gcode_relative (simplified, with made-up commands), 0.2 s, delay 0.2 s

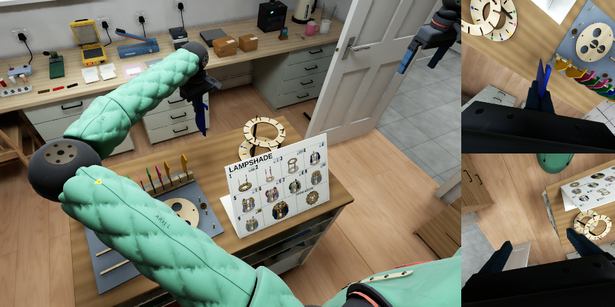R 633 -391 534, 0 0 -100, 0 100 0, 110. L 858 269 330, 0 0 -100, -46 89 0, 3. Base. Camera 107 410 970, 61 -22 -76, -31 -95 3

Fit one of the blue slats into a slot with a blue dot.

T1 G91 G1 X-0.3 Y-0.3 Z0.1
T2 G91 G1 X20.4 Y-51.4 Z-2.3 A-0.4 B-0.1 C6.5 S0.3
